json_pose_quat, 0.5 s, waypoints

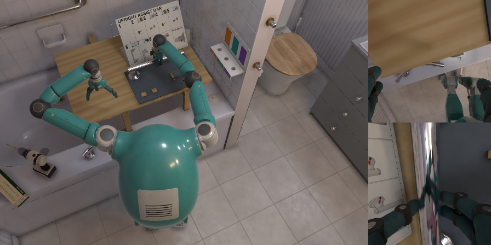R 725 3 886, 28 12 -95, -88 -36 -31, 25, tips 0 -21 145, 12 21 146, -12 21 147. L 398 292 973, 0 0 -100, 1 -100 0, 126, tips 0 75 145, 12 -74 147, -12 -74 147. Base. Camera -623 -63 2329, 52 -5 -85, -6 -100 2
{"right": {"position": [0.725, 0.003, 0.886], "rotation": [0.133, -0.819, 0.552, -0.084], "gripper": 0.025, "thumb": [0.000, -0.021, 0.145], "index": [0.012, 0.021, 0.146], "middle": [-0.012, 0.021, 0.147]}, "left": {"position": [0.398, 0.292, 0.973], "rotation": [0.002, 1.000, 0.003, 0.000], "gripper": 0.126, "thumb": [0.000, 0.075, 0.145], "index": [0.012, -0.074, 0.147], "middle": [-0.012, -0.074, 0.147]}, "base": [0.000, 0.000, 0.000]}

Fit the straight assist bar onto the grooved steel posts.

{"right": {"position": [0.725, -0.003, 0.926], "rotation": [0.135, -0.830, 0.535, -0.088], "gripper": 0.010, "thumb": [0.000, 0.009, 0.130], "index": [0.012, -0.003, 0.136], "middle": [-0.012, -0.004, 0.136]}}
